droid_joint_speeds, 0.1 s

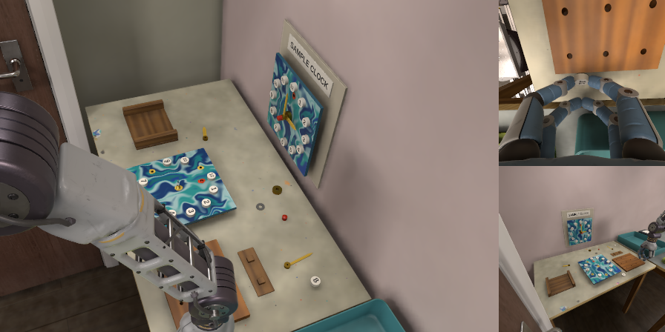R joints 11 32 120 5 30 -13, 753 -77 823, -2 5 -100, 100 -4 -3, 16, tips 18 -16 146, 18 16 146, -18 5 143, -18 -7 143. Torso joints 371. Base. Camera 630 -411 1723, 32 60 -73, 91 -40 7

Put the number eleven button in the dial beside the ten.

[-0.39, -0.23, -0.03, -0.48, 0.17, 0.75, 0.99, 0.000, 0.000, 0.000, 0.000, 0.000, 0.000, 0.000, 0.000, 0.000, 0.000, 0.000, 0.000, 0.000, 0.000, 0.000, 0.00]
